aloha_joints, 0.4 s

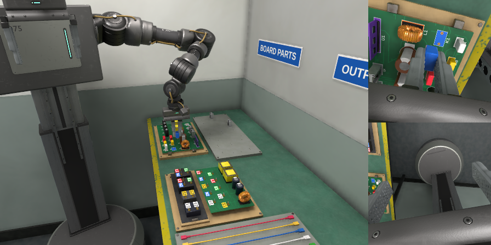R joints 151 -7 -131 96 -31 54 -159, 457 8 486, 0 0 -100, 0 -100 0, 110. L joints 48 76 -81 133 -73 -28 -57, 269 421 87, 0 0 -100, -32 -95 0, 14. Torso joints 839. Base. Camera 1093 0 564, -79 44 -42, 50 87 -3
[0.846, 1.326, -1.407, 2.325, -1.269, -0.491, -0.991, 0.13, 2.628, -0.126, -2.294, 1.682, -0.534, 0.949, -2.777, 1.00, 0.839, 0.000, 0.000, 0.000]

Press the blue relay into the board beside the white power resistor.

[0.758, 1.234, -1.434, 2.243, -1.193, -0.588, -1.023, 0.00, 2.627, -0.125, -2.294, 1.684, -0.534, 0.948, -2.777, 1.00, 0.840, 0.000, 0.000, 0.000]
